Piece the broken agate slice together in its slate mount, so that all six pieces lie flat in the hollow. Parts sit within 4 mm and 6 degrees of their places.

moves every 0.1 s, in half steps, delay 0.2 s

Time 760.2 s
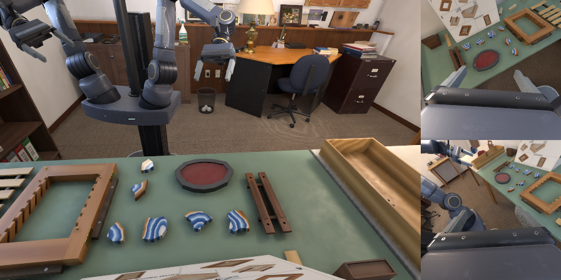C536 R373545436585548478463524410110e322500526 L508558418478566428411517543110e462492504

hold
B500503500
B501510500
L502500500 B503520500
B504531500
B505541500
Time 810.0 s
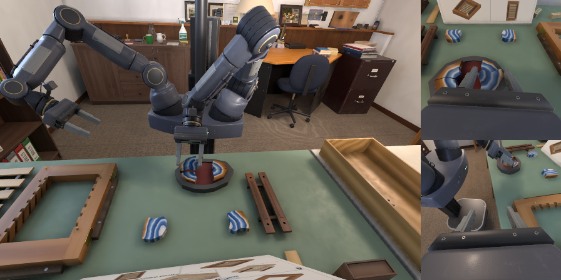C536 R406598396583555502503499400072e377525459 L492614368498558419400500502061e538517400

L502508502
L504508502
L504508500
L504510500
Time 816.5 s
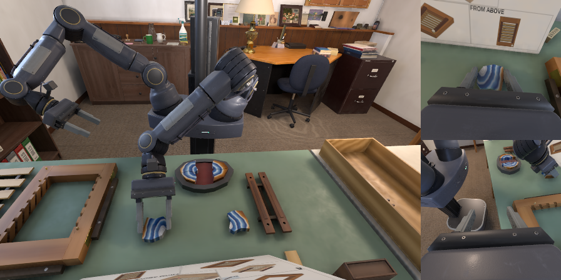C536 R406598396583555502503499400072e377525459 L474622316513558419401500484059e524540387

L502490502
L502478502
L502468502
L504464508500504500500
L508460516500510500500
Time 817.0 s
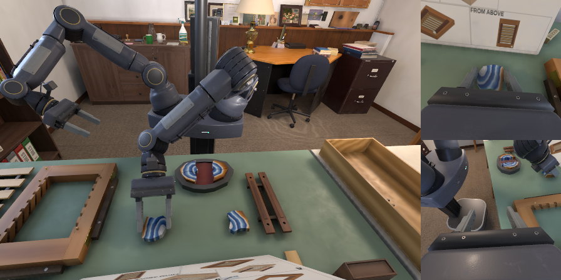C536 R406598396583555502503499400072e377525459 L474620316513558419401500484059e525538388

L514462526500520500500
L520468534498528500500
L522480544500534502500
L526488550500538500500
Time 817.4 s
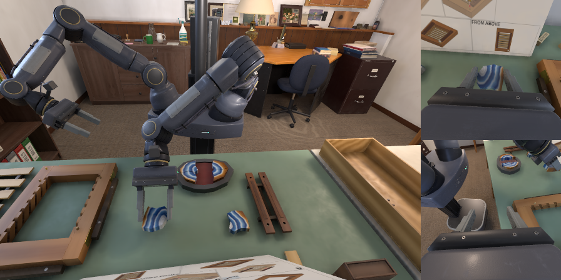C536 R406598396583555502503499400072e377525459 L476612320504558418400500495059e533529391

L526496550500538500500
L526498550500540500500
L524498550500540500500
L526498552500538500500
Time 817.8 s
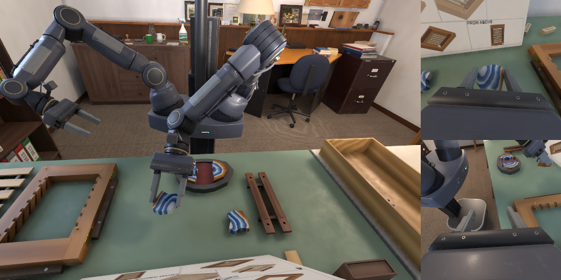C536 R406598396583555502503499400072e377525459 L481610330482557420402500522059e548522396

L526500552500538500500
L526498550500538500500
L526498550500538500500
L526498550500540502500
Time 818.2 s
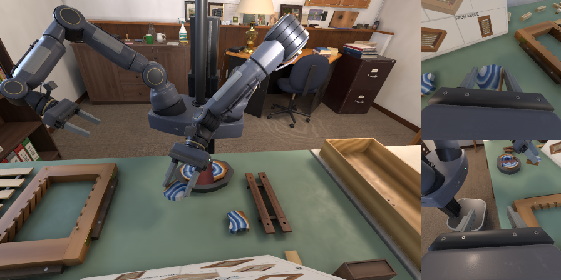C536 R406598396583555502503499400072e377525459 L486610341460558429413500549059e563520400

L524498550500540502500
L526498548500538500500
L524498550500538500500
L526498550500540500500
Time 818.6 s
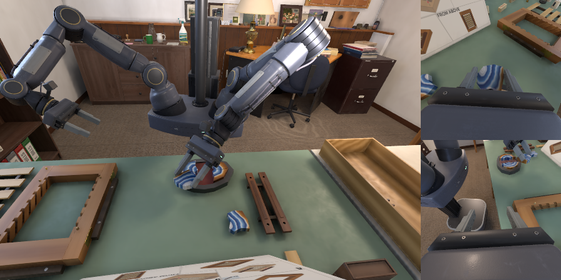C536 R406598396583555502503499400072e377525459 L491610352441558443430499572059e581523406

L526500552500540500500
L526500550500538502500
L524498550500538502500
L526498550500538500500
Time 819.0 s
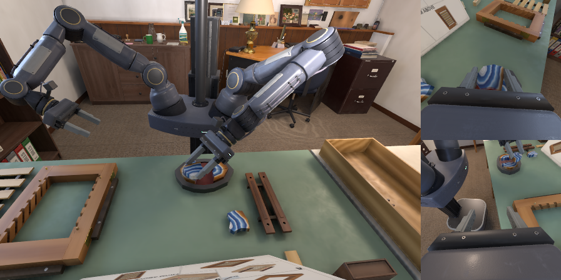C536 R406598396583555502503499400072e377525459 L496610362428558462454500589059e597532413

L522502546500536500500
L518506538500530502500
L512506526500520502500
L506506516500510500500
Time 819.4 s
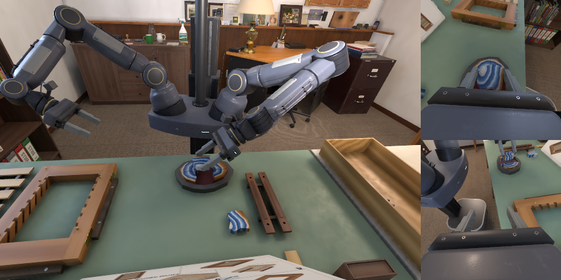C536 R406598396583555502503499400072e377525459 L501611372420558483479500598059e607541419

L502506508
L500506502
hold
hold
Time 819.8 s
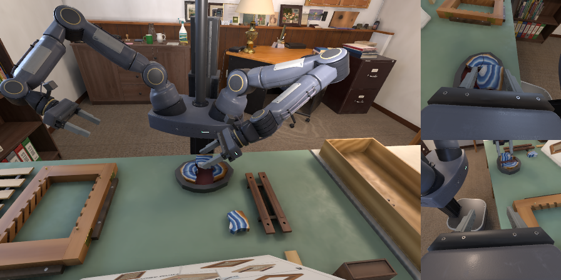C536 R406598396583555502503499400072e377525459 L502613375419557488485499599059e608543419

hold
hold
L502498502
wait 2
L500498502
hold
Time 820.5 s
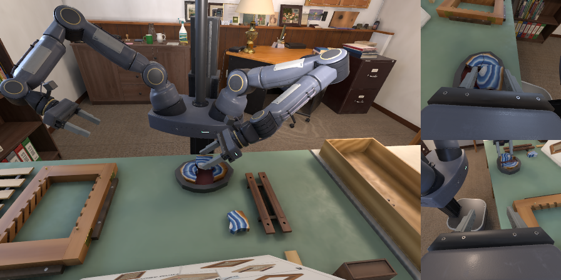C536 R406598396583555502503499400072e377525459 L502613375419558488485499599059e608543419

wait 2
L500502502
L500504502
L500506502
L500508502
L500508502
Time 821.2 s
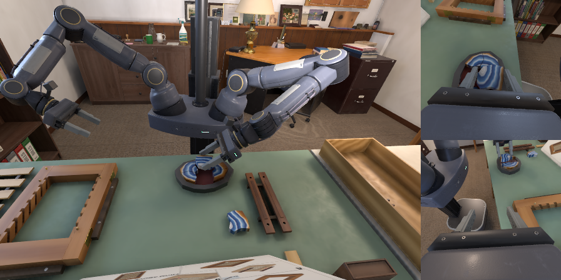C536 R406598396583555502503499400072e377525459 L502614375419558488485499599059e608543418

L502508502
L502508500
L502508498
L500510498
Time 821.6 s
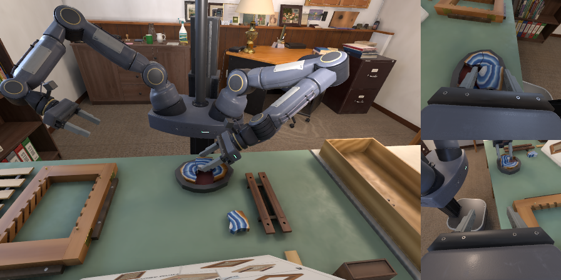C536 R406598396583555502503499400072e377525459 L502616375419557488485499599059e608545417

L500510500
L502508504
L502504506
L502504504
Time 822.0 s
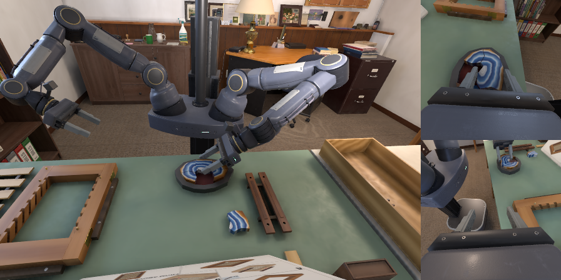C536 R406598396583555502503499400072e377525459 L502618374419557488485499599059e608546416

L502504502
hold
hold
L500500502500500500529
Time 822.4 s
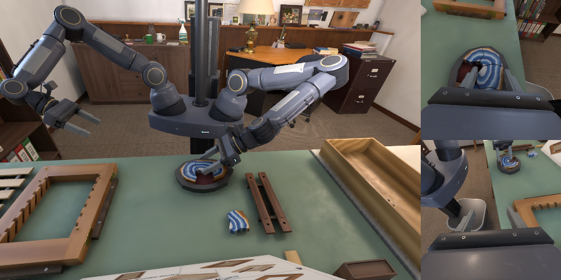C536 R406598396583555502503499400072e377525459 L502619375419557488485499599059e609547416

hold
hold
hold
hold
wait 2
